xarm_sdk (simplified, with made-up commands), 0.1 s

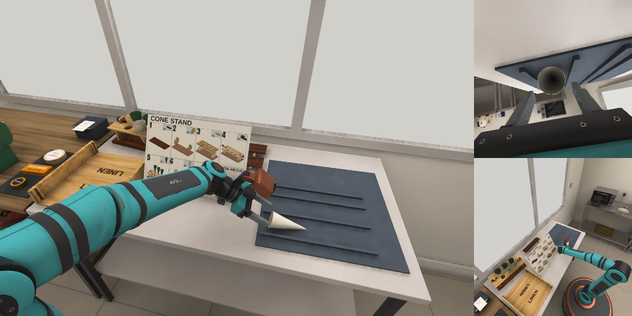R 526 -289 62, 6 -82 -57, 100 7 0, 69. Camera -16 -319 700, 77 18 -61, 24 -97 1
arm.set_servo_cartesian([525.7, -288.6, 61.9, 179.5, 55.0, 93.6])
arm.set_gripper_position(531)

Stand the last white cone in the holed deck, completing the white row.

arm.set_servo_cartesian([526.0, -297.9, 45.8, 179.6, 55.0, 93.6])
arm.set_gripper_position(500)
